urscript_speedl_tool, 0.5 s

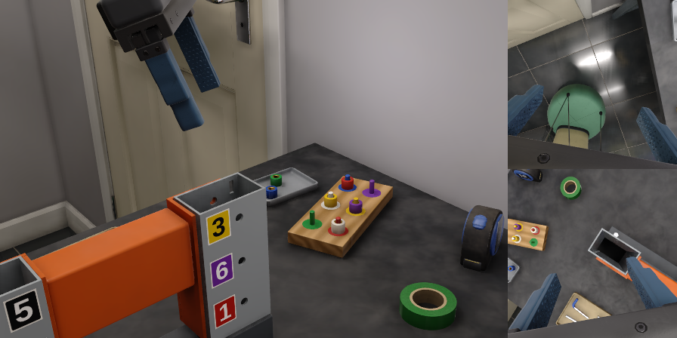R -62 226 604, 34 94 0, -12 4 -99, 78. L -157 253 1117, 0 100 0, 8 0 -100, 110. Camera 507, -2 45 89, 100 4 0

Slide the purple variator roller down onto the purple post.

speedl(in_tool([0.088, -0.188, 0.103, -0.09, 0.12, 0.15]), a=5) # right
rq_move(137) # right
speedl(in_tool([0.000, -0.002, 0.000, 0.00, 0.00, 0.00]), a=5) # left
rq_move(0) # left
